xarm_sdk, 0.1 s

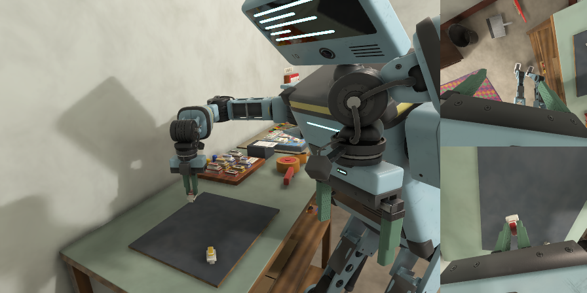R 466 -291 128, 0 0 -100, -84 55 0, 14. L 345 260 267, 0 0 -100, 0 -100 0, 110. Base. Camera 645 541 539, -32 -90 -30, -93 36 -9
right.set_servo_cartesian([466.5, -291.1, 127.5, -179.9, 0.2, -123.1])
right.set_gripper_position(105)
left.set_servo_cartesian([345.4, 259.6, 266.9, 179.9, -0.1, 0.1])
left.set_gripper_position(850)
base.move(0.0, 0.0, 0.0)

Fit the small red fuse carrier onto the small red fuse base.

right.set_servo_cartesian([431.0, -330.4, 127.5, -180.4, 0.2, -114.1])
right.set_gripper_position(0)
left.set_servo_cartesian([345.2, 259.4, 267.4, 179.9, -0.2, 0.1])
base.move(-0.2, -0.1, 0.0)
